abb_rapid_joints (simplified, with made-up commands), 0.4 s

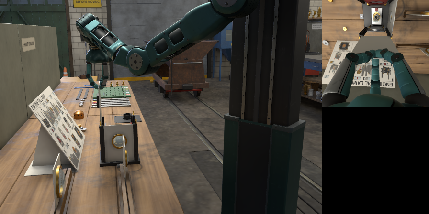R joints 78 53 70 -42 -105 -119, 120 -564 309, -1 -6 -100, 91 40 -3, 0, tips 0 -6 151, 5 3 151, -9 5 152. Torso joints 786. Base. Camera 840 472 517, -69 -68 -23, -70 72 -1
MoveAbsJ [78.3,53.0,70.2,-41.9,-105.0,-119.2], v10, fine, tool0;
g_MoveTo 0.0;
Set_thumb [0.0,-5.7,150.8];
Set_index [5.3,3.1,151.3];
Set_middle [-8.9,5.1,151.5];
Set_torso [786.0];
Set_base [0.0,0.0,0.0];

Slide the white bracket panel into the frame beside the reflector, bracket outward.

MoveAbsJ [79.2,53.9,67.6,-40.1,-104.6,-118.7], v30, fine, tool0;
g_MoveTo 38.8;
Set_thumb [0.0,21.7,130.6];
Set_index [-27.8,-15.7,118.2];
Set_middle [26.0,-14.8,119.6];
